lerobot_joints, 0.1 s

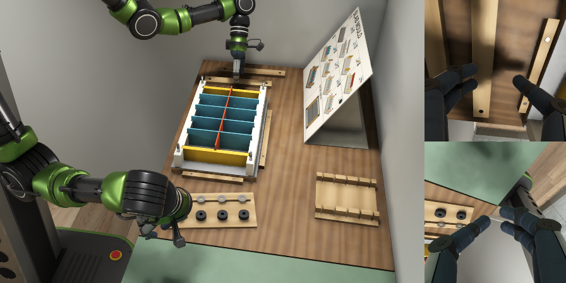R joints 22 16 100 42 -108 147, 494 -297 1002, -33 26 -91, -79 -60 12, 12, tips 0 -15 145, 12 14 146, -12 14 147. L joints 34 34 59 35 -112 65, 566 484 912, 0 2 -100, 3 -100 -2, 46, tips 0 32 145, 12 -31 146, -12 -31 146. Torso joints 711. Base. Camera 730 -963 1833, -13 75 -64, 99 17 0
{"right_j1.pos": 22.4, "right_j2.pos": 15.6, "right_j3.pos": 99.6, "right_j4.pos": 42.3, "right_j5.pos": -108.2, "right_j6.pos": 146.7, "right_grip.pos": 10, "right_thumb_x.pos": 0.0, "right_thumb_y.pos": -15.2, "right_thumb_z.pos": 145.1, "right_index_x.pos": 11.5, "right_index_y.pos": 14.1, "right_index_z.pos": 146.4, "right_middle_x.pos": -11.5, "right_middle_y.pos": 14.0, "right_middle_z.pos": 146.5, "left_j1.pos": 34.4, "left_j2.pos": 33.7, "left_j3.pos": 58.7, "left_j4.pos": 34.5, "left_j5.pos": -111.6, "left_j6.pos": 64.5, "left_grip.pos": 37, "left_thumb_x.pos": 0.0, "left_thumb_y.pos": 32.3, "left_thumb_z.pos": 145.0, "left_index_x.pos": 11.5, "left_index_y.pos": -31.2, "left_index_z.pos": 146.5, "left_middle_x.pos": -11.5, "left_middle_y.pos": -31.1, "left_middle_z.pos": 146.5, "t1.pos": 710.9, "forward.pos": 0.0, "left.pos": 0.0, "turn_left.pos": 0.0}

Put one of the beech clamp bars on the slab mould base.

{"right_j1.pos": 22.4, "right_j2.pos": 15.7, "right_j3.pos": 99.4, "right_j4.pos": 42.2, "right_j5.pos": -108.2, "right_j6.pos": 146.7, "right_grip.pos": 10, "right_thumb_x.pos": 0.0, "right_thumb_y.pos": -14.8, "right_thumb_z.pos": 145.1, "right_index_x.pos": 11.5, "right_index_y.pos": 13.6, "right_index_z.pos": 146.3, "right_middle_x.pos": -11.5, "right_middle_y.pos": 14.0, "right_middle_z.pos": 146.4, "left_j1.pos": 35.6, "left_j2.pos": 32.9, "left_j3.pos": 58.0, "left_j4.pos": 33.8, "left_j5.pos": -110.9, "left_j6.pos": 62.9, "left_grip.pos": 37, "left_thumb_x.pos": 0.0, "left_thumb_y.pos": 31.7, "left_thumb_z.pos": 144.9, "left_index_x.pos": 11.5, "left_index_y.pos": -30.6, "left_index_z.pos": 146.4, "left_middle_x.pos": -11.5, "left_middle_y.pos": -30.5, "left_middle_z.pos": 146.4, "t1.pos": 710.9, "forward.pos": 0.0, "left.pos": 0.0, "turn_left.pos": 0.0}
